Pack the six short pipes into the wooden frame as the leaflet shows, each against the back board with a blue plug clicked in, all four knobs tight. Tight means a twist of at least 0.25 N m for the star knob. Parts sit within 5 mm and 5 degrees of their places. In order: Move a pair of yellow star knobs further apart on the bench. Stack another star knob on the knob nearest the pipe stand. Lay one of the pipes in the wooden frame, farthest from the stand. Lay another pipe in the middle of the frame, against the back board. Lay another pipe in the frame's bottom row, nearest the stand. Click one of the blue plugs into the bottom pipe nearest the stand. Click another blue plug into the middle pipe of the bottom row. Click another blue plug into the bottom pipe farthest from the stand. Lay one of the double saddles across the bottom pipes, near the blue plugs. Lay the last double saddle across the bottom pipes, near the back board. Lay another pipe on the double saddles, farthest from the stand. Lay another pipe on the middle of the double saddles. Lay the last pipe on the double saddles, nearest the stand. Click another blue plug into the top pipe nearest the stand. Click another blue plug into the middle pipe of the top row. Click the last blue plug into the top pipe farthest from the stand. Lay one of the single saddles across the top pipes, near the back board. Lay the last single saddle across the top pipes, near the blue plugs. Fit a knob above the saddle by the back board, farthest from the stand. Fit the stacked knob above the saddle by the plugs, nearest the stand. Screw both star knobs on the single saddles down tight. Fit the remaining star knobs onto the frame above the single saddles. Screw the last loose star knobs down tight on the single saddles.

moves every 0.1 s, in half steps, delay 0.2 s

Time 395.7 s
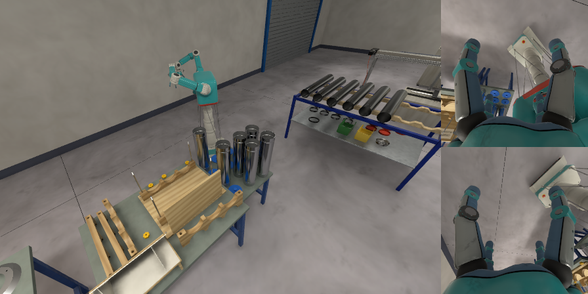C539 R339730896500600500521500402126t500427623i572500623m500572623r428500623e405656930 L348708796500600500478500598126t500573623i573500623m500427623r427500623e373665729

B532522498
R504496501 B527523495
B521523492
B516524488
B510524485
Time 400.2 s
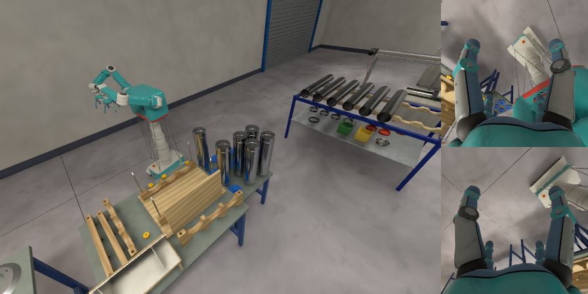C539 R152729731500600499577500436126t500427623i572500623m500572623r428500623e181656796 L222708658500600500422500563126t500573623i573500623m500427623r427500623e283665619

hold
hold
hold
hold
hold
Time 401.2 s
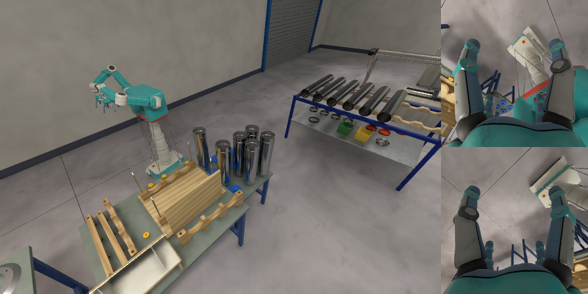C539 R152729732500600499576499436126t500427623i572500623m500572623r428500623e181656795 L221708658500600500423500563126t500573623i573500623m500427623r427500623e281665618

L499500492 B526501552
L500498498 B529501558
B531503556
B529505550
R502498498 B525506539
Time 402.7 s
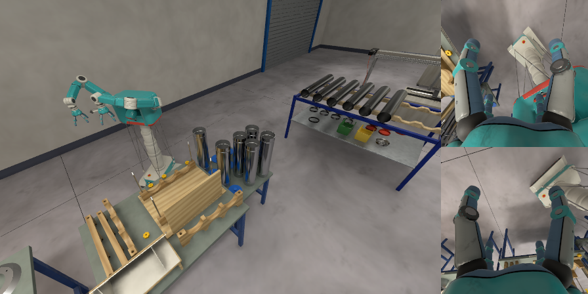C539 R143729637500600499598499478126t500427623i572500623m500572623r428500623e139656706 L238708603500600500402500520126t500573623i573500623m500427623r427500623e310665595

L503500496 B548511550
B551512555
B553513556
L502498500 B554514557
B554515558
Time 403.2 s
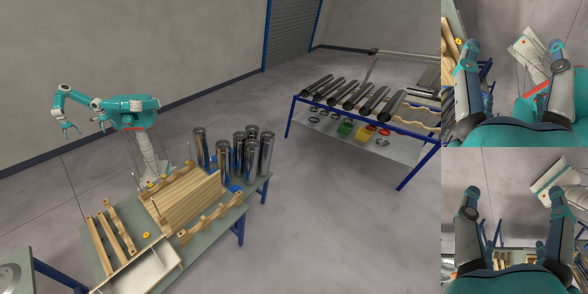C539 R156729579501600500600499504126t500427623i572500623m500572623r428500623e134656646 L257708571500600500400500495126t500573623i573500623m500427623r427500623e328665582

R502498500 B553517557
B551519553
B547520547
B543521541
R499496504 B538523532
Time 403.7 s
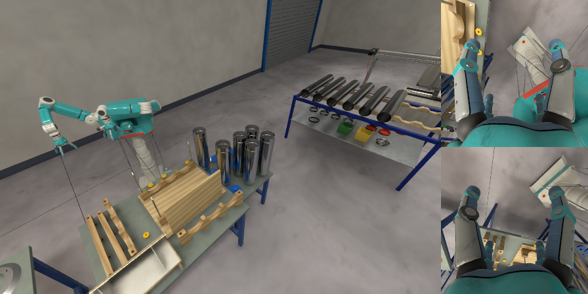C539 R186730521501600500595500532126t500427623i572500623m500572623r428500623e146656579 L285708542500600500406500467126t500573623i573500623m500427623r427500623e350665573

B532524525
B525526517
B518527506
R497496506 B511528495
B504529486
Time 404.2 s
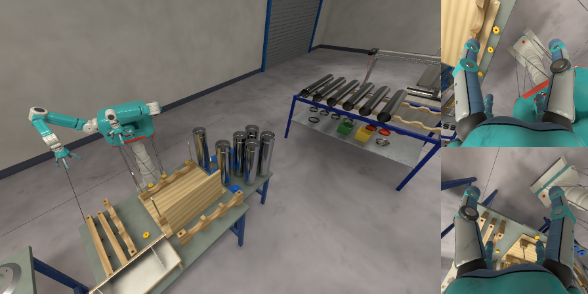C539 R211730492500600500588500547126t500427623i572500623m500572623r428500623e162656543 L305708528499600500412500452126t500573623i573500623m500427623r427500623e363665570

R495496507
L495496507
hold
hold
hold
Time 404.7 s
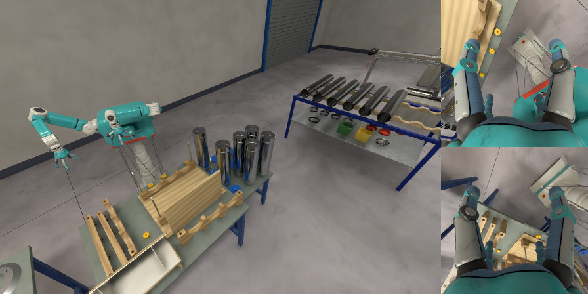C539 R208729493501600500589500545126t500427623i572500623m500572623r428500623e161656544 L303708527500600500411500454126t500573623i573500623m500427623r427500623e364665566

hold
hold
R500498502
hold
R502500502500498500500t500503500i497500500m500497500r503500500 L502500502500498500500t500497500i496500500m500504500r504500500 B500500500
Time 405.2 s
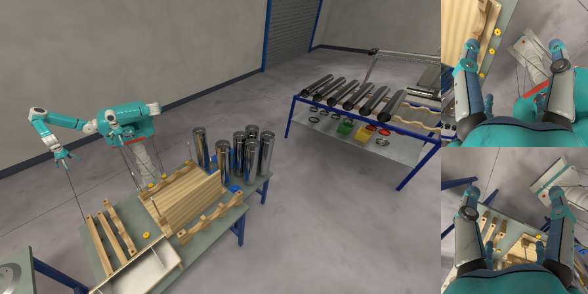C539 R208729493501600500589500545126t500427623i572500623m500572623r428500623e161656544 L303708527500600500411500454126t500573623i573500623m500427623r427500623e364665566

R513520508501486492500t500512500i489500500m500489500r511500500 L519514508500486500500t500488500i488500500m500512500r512500500
R531548510502472484500i488500500m500488500r512500500 L544534511502474502500t500488500i488500500m500512500r512500500
R552564516502462480500t500510499i489500499m500489499r511500499 L565548524504460501500t500490500i489500500m500511500r511500500
R561572523501456478500t500507499i490500499m500490499r510500499 L575554533504452501500t500493500i489500500m500511500r511500500
R561570519502460480500t500506500i489500500m500489500r511500500e458660441 L572556527504454501500t500495500i489500500m500511500r511500500
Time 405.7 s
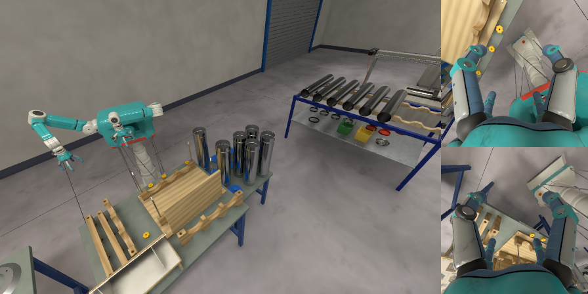C539 R217741495512599503576489564104t500441623i559500623m500559623r441500623e157664539 L314717530499600502425500434105t500559623i559500623m500441623r441500623e373668568

R560564515500466482500t500505500i495500500m500495500r505500500 L563554524502456502500t500495500i491500500m500509500r510500500
R566558514498468484500t500506500i495500500m500495500r505500500 L562554529502456502500t500494500i496500500m500504500r504500500
R577556517497470490500t500507500i496500500m500496500r504500500 L569556534504452501500t500493500i497500500m500503500r503500500
R586554513497472494500t500500501i493500500m500493500r507500500 L573560535504450501500t500499500i494500500m500506500r506500500
R590552509498474496500t500509500i478500497m500478497r522500497 L571562536504450500500t500491500i479500497m500521497r521500497
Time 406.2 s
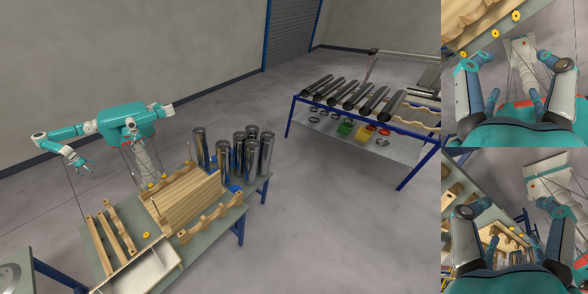C539 R234757499524597508551480583087t500449623i550500623m500550623r450500623e155704523 L331731538496600504457501410087t500551624i549500623m500451623r451500623e392675578

R592548509496478499500t500502500i499500500m500499500r501500500 L569562538504448500500t500498500i500500499m500500499r500500499
R594544512496480500500t500510499i491500499m500491499r509500499 L568562542502446500500i505500500m500495500r495500500
R595542514496480502500t500498500i510500501m500510501r490500501 L568562544502446500500e546522559
R596540514497480504500 L566562544504446498500e539518558
R596540514495482507500t500496500 L564562546504444498500
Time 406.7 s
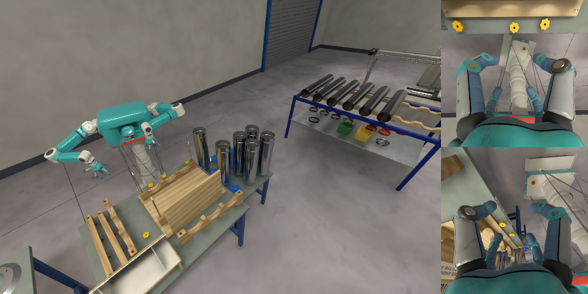C539 R263773502521597511530483594073t500455623i542500623m500542623r458500623e178728508 L353751550494600504511505401081t500548624i547500623m500454623r454500623e407682594

R597538516495484507500 L564564548502444498500
R595538518495486507500 L563564551502442498500
R593540521493486507500 L561562551502442498500
R595540520493486507500 L559562549501442496500
R595540522493488509500 L559564551501442496500
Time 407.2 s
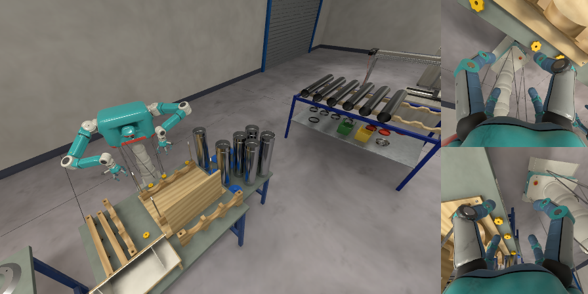C539 R290785507512599509516489598081t500452623i547500623m500547623r453500623e208738502 L370770563494600503562506422082t500548624i547500623m500453623r453500623e416689612

R592544525491488509500 L557566553501440496500
R590546527491488509500 L555568554500440496500e508520551
R584552524491490509500 L553568552500442496500
R575562521491492507500 L552570548499444494500
R558566513495494505500 L548574544499448494500
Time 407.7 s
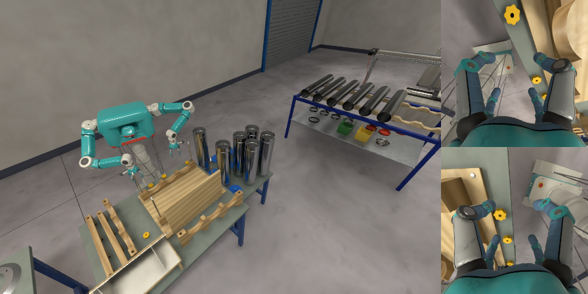C539 R314799513502600502506498600081t500452623i547500623m500547623r453500623e238742506 L386789578497600501595503468082t500548624i547500623m500453623r453500623e420696628

R533564504496498502500 L539578536500456496500
R512548499 L529576523500470498500
R502520500 L517566508500486498500
R500502500 L508546499
L502518498
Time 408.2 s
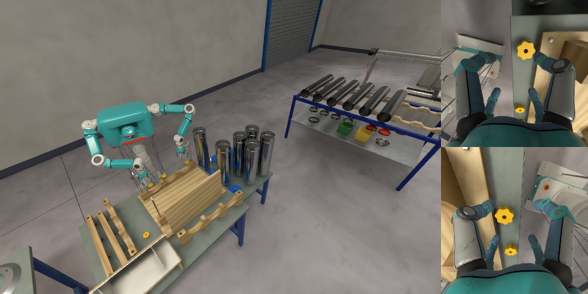C539 R321811514500600500504500600081t500452623i547500623m500547623r453500623e250745514 L395810584500600501600500496082t500548624i547500623m500453623r453500623e420706632

L500500500498500500500
hold
hold
L498498500
hold
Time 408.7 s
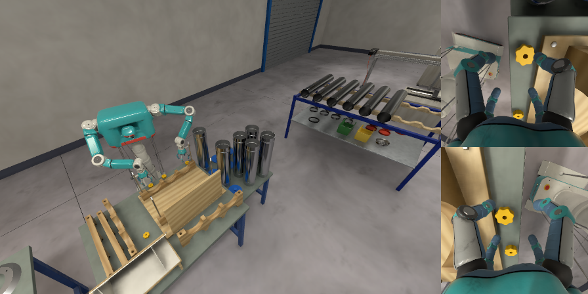C539 R321811514500600500504500600081t500452623i547500623m500547623r453500623e249745514 L395811584500600500600500496082t500548624i547500623m500453623r453500623e420708631

R498494502
hold
hold
hold
R509514505 L513514504e499502494
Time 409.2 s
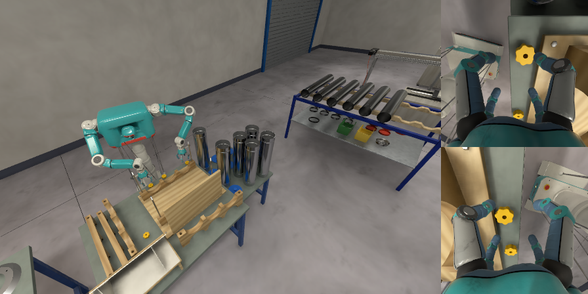C539 R321811514500600500504500600081t500452623i547500623m500547623r453500623e249745513 L395811584500600500600500496082t500548624i547500623m500453623r453500623e420708631

R519532508 L523532507
R519542510 L523542507
R515542506 L517544508
R506538503 L509538505
R502530502 L502532502
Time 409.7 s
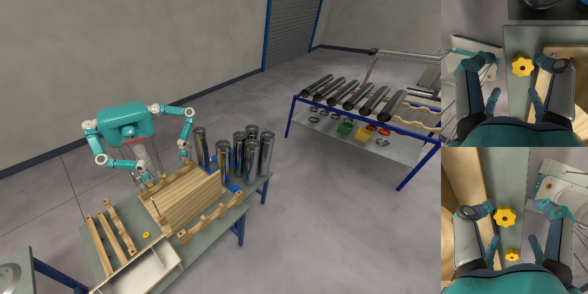C539 R325821516500600500504500600081t500452623i547500623m500547623r453500623e255747519 L400821585500600500600500496082t500548624i547500623m500453623r453500623e419712630

R500516502 L500516500
hold
hold
hold
hold
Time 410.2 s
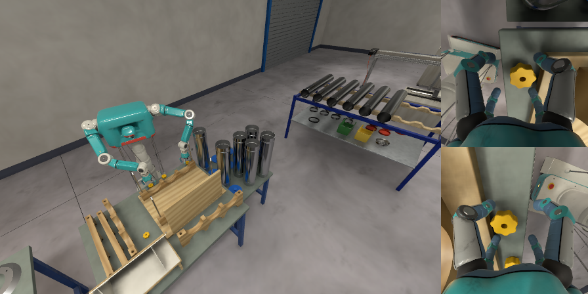C539 R325824516500600500504500600081t500452623i547500623m500547623r453500623e256749521 L400825585500600500600500496082t500548624i547500623m500453623r453500623e419716628

hold
hold
L498496502
hold
hold
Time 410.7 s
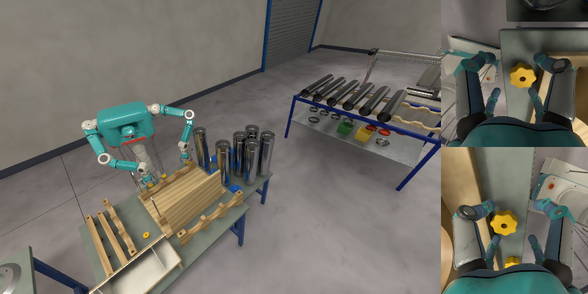C539 R325824516500600500504500600081t500452623i547500623m500547623r453500623e256749521 L400825586500600500600500496082t500548624i547500623m500453623r453500623e419716629

hold
R500498500t500509500i492500500m500492500r508500500 L502496500t500492500i492500500m500508500r508500500
R502498500t500512500i488500500m500488500r512500500 Lt500488500i488500500m500512500r512500500
R504496498t500512500i488500500m500488500r512500500 L502498498t500489500i488500500m500512500r512500500
Rt500512500i488500500m500488500r512500500 L502498498t500488500i488500500m500512500r512500500
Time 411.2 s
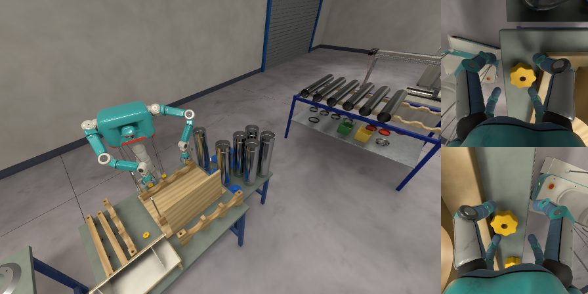C539 R325824515500600500504500600065t500461623i540500623m500540623r460500623e256749521 L400824585500600500600500496066t500539624i540500623m500460623r460500623e419715629

R502498498t500512500i488500500m500488500r512500500 Lt500487500i488500500m500512500r512500500
R502498500t500504500i488500500m500488500r506500500 L502498500t500487500i488500500m500512500r512500500
R502496500t500496500i488500500m500488500r497500500 L502498498t500501499i488500500m500512500r499500500
R502498498t500506498i494500498m500494498r507500498 Lt500494497i494500498m500507498r508500497
R503498496t500518494i482500491m500481491r524500491 L502498498t500485493i485500492m500517491r521500491
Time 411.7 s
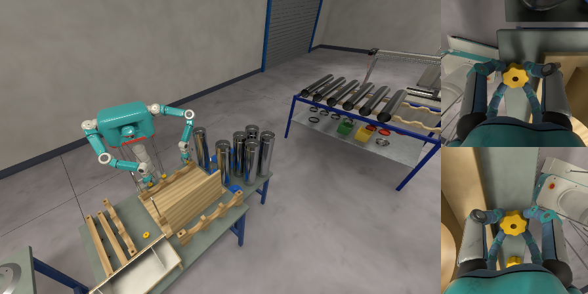C539 R326824515500600500504500600044t500469624i526500624m500526624r468500624e257748521 L401825585500600500600500496042t500528624i526500624m500473624r470500624e419716628

Rt500528487i471500481m500471481r537500481 Lt500476490i477500487m500524486r531500485
Rt500529485i468500479m500468478r538500478 Lt500475489i474500486m500527485r533500484
Ri470500481m500469480r538500478 Lt500473487i472500485m499529484r535500481
Rm500470482 Lt500471485i470501482m499532482r538501478
R500494500i472500483m500471482 L500494502i470501482m499531481
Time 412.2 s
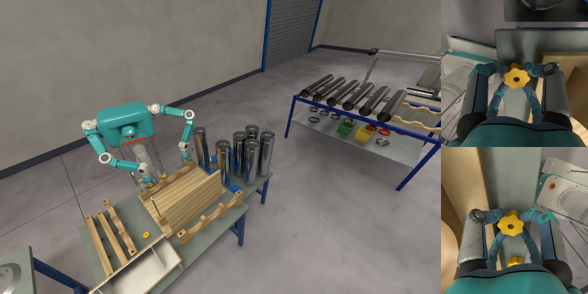C539 R327824514500600500504500600037t500471623i521500621m500522621r470500623e258748522 L401825584500600500600500496038t500527623i523500622m500476622r471500623e419716628

R496478502 L497478504i470501482m499531481r538501477
R493460507 L495460507t500472485i470501482m499531481r538501477
R493452509 L495452507i470501482m499531481r538501477
R495454507 L495454507i471501482m498531481r538501477e503470512
R497472504 L495472507i471501482m498531482r538501477e502476504
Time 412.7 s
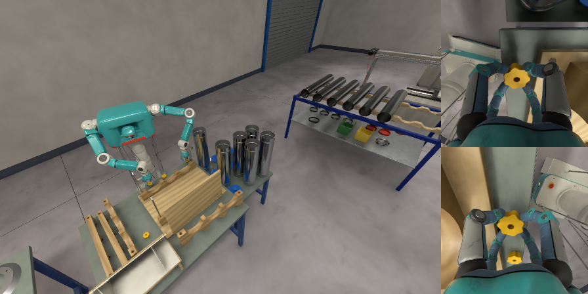C539 R326816515500600500504500600037t500471623i521500621m500522621r470500623e255746518 L400817585500600500600500496038t500527623i523500622m500476622r471500623e420711631

R498490502 L498490502i471502482m498531482r538502477e500494496
Li471502483m498531482r538502477e500500496
Li471502483m498531482r538502477
Li471502483m498531482r538502477
R496496499 L500496502i471502483m497531482r538502477
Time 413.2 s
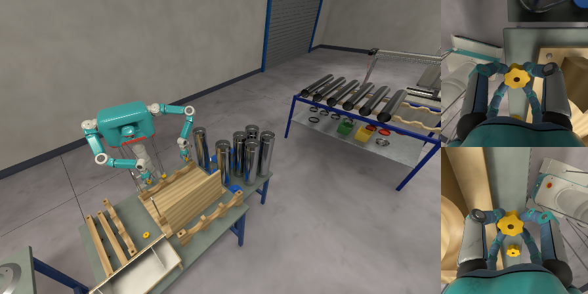C539 R325814515500600500504500600037t500471623i521500621m500522621r470500623e254745517 L400815586500600500600500496038t500527623i523500621m500476622r471500623e420708631

R478498485t500529485i472501484m500471483r539501477 L507500509500492500500i471502483m497531482r538502477
R456502467 L514504518500482500500i471503483m497531482r538502477
R438504451 L521506526500474500500i471503483m497531482r538502477
R429504444 L524510529500472500500i471503483m497531482r538503477
R424506441 L521522524500476500500i471503483m497531482r539503477
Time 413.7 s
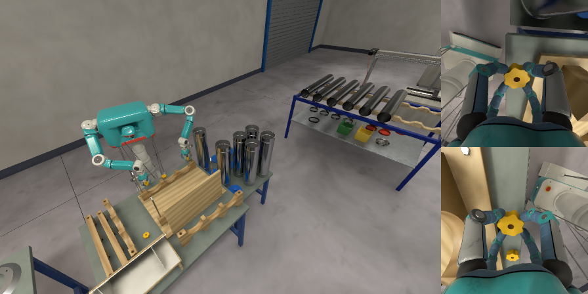C539 R317815509500600500504500600037t500471623i521500621m500522621r470500623e246746512 L403816589500600500600500508038t500527623i523500621m500476622r471500623e420708634

R426508441 L516532518500482500500i471503483m497530482r539503476
R438518451 L507534509500490500500i471503483m496530482r539503476
R453528465 L500528504i471503483m496530482r539503476
R475532481 L498516500i472503484m496530483r539503476
R491530495t500529484i473501484r539501476 Li472503484m496530483r539503476
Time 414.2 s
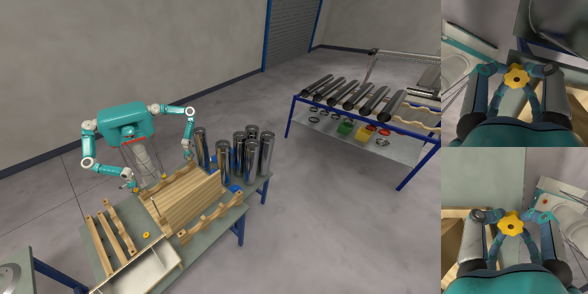C539 R298821494500600500504500600037t500471623i521500621m500522621r470500623e231746507 L406825593500600500598500522038t500527623i523500621m500476622r471500623e420713635

R500516502 Li472503484m496530483r539503476
Li472503484m496530483r539503476
R500498500i473501484r538501476 Li472503484m496530483r539503476
Ri473501484r539501476 Li472504484m496530483r539503476
Rt500523490i479501490m500478489r531501485 Lt500478490i478502489m498523489r531502484
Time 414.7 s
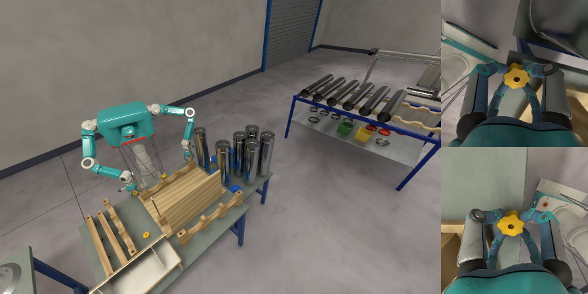C539 R298825494500600500504500600037t500471623i521500621m500522621r470500623e231748509 L406825593500600500598500522038t500527623i523500621m500476622r471500623e420713635

Rt500508497i492500497m500492497r512500496 Lt500492497i492501497m499509497r512501496
Rt500499500i501500500m500501500r499500500 Lt500501500i501500500m500499500r499500500
Rt500498500i502500500m500502500r498500500 Lt500502500i502500500m500498500r498500500
Rt500497500i503500500m500503500r497500500 L500498502t500503500i503500500m500497500r497500500
Rt500497500i503500500m500503500r497500500 Lt500503500i503500500m500497500r497500500
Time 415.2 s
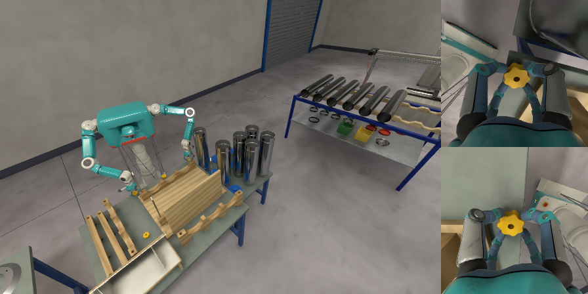C539 R298824494500600500504500600042t500469623i524500622m500524622r468500623e231748509 L406825593500600500598500522042t500530623i525500622m500474622r469500623e420713635

Rt500490500i514500501m500513501r490500500 Lt500512500i514500501m500487501r488500500
Rt500493500m500513501r493500500 Lt500516500i520500501m500481501r484500500
Ri511500501m500511501r496500500 Lr487500500
Ri506500500 Li511500500m500489500r493500500
Ri503500500m500503500
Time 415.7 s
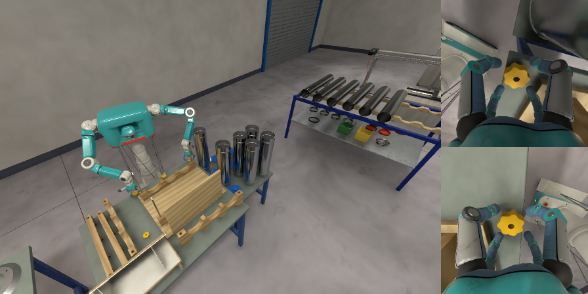C539 R298824494500600500504500600063t500460623i536500623m500537623r460500623e231748509 L406825593500600500598500522074t500545623i542500623m500458623r455500623e420713635

hold
Rm500501500
Li501500500
R500494502 L500494500
R500480502 L500480500
